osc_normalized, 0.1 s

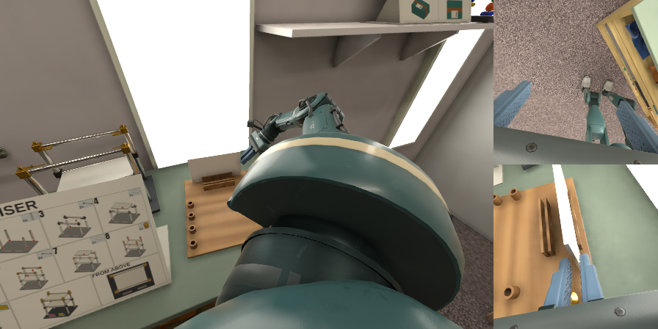R 364 -653 85, 53 46 -71, 66 -75 0, 12. L 415 339 300, 0 0 -100, 0 -100 0, 110. Base. Head -64 38. Camera 67 -77 572, 34 -71 -62, -90 -44 0

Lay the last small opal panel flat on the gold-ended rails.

[0.017, 0.014, -0.022, 0.002, 0.001, 0.014, 0.78, 0.000, 0.000, 0.000, 0.000, 0.000, 0.000, -1.00, 0.000, 0.000, 0.000, 0.000, 0.000]
